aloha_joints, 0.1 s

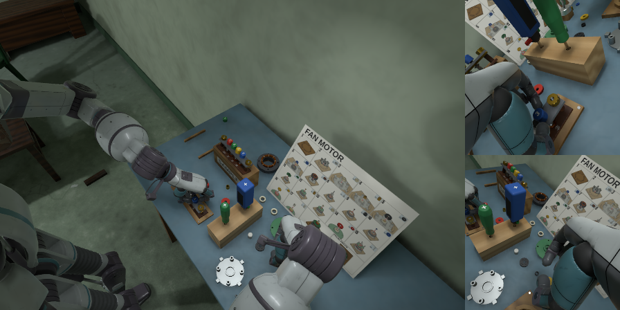R joints 22 43 0 109 69 -98 -12, 534 -360 201, -30 7 -95, 77 61 -20, 8, tips 24 38 133, 26 78 136, 9 54 92. L joints 45 38 -76 124 14 -73 56, 456 -20 48, 0 1 -100, -90 44 0, 13, tips 24 -33 133, 26 -79 135, 9 -55 81. Torso joints 564. Base. Camera 286 -554 999, 32 53 -79, 84 -55 -2
[0.778, 0.662, -1.328, 2.170, 0.244, -1.274, 0.977, 0.11, 0.024, -0.033, 0.133, 0.026, -0.079, 0.135, 0.009, -0.055, 0.081, 0.387, 0.744, 0.008, 1.905, 1.204, -1.703, -0.203, 0.06, 0.024, 0.038, 0.133, 0.026, 0.078, 0.136, 0.009, 0.054, 0.092, 0.564, 0.000, 0.000, 0.000]

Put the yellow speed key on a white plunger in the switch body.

[0.778, 0.661, -1.328, 2.169, 0.245, -1.274, 0.977, 0.12, 0.024, -0.033, 0.133, 0.026, -0.081, 0.135, 0.009, -0.055, 0.088, 0.387, 0.743, 0.007, 1.905, 1.203, -1.703, -0.203, 0.06, 0.024, 0.038, 0.133, 0.027, 0.078, 0.136, 0.009, 0.054, 0.092, 0.564, 0.000, 0.000, 0.000]
